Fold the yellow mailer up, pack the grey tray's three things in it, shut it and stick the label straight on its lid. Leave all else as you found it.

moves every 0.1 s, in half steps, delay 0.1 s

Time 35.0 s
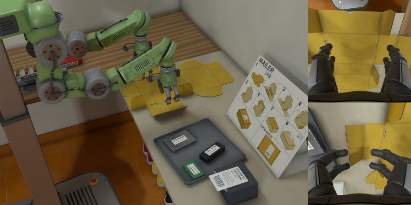C536 R488752616496599510469489595049t519468631i518532631m482532631r482468631e419707584 L458750677493600498470500595126t519574647i518426647m482426647r482574647e388706668

Rt500476516i500526516m500526516r500474516
Rt500466514i500531514m500532514r500468514
Rt499471506i500527507m500527507r500473507
Rt499482500i500519501m500519501r500481501
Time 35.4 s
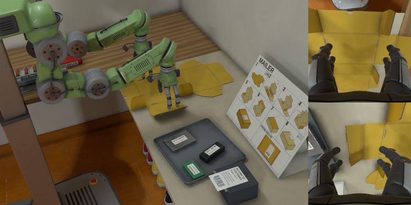C536 R488752616496599510469489595113t519435648i518564647m482564647r482436647e419707584 L458750677493600498470500595126t519574647i518426647m482426647r482574647e388706668

Rt500491498
hold
Rt500498500
hold
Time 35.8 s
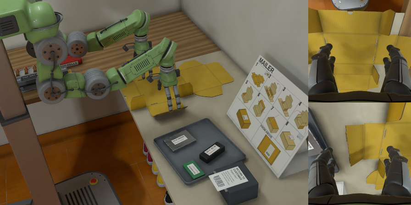C536 R488752616497599510469489595126t519426646i518574647m482574647r482426647e419707584 L458750677493600498470500595126t519574647i518426647m482426647r482574647e388706668

hold
R499502496t500509500i500494500m500494500r500506500 L494518499t500494500i500506500m500506500r500494500
R501506490503502501500t500512500i500488500m500488500r500512500 L491538497t500488500i500512500m500512500r500489500
R501508487t500511500m500489500 L488548496t500488500i500511500r500488500
